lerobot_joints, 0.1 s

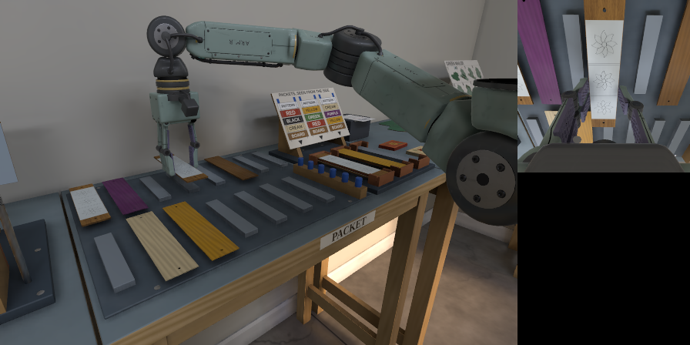R joints 21 112 -88 85 -69 94 -116, 732 223 57, 1 0 -100, 1 -100 0, 45. Torso joints 585. Base. Camera 151 440 260, 75 -55 -36, -59 -80 -1
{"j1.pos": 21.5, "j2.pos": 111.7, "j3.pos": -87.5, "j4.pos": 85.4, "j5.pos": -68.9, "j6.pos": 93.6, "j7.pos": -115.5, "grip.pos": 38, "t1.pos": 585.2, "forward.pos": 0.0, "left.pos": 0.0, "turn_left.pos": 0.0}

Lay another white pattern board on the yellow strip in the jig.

{"j1.pos": 30.6, "j2.pos": 112.5, "j3.pos": -84.1, "j4.pos": 93.7, "j5.pos": -67.0, "j6.pos": 93.9, "j7.pos": -115.5, "grip.pos": 33, "t1.pos": 585.1, "forward.pos": -0.1, "left.pos": 0.2, "turn_left.pos": 0.0}
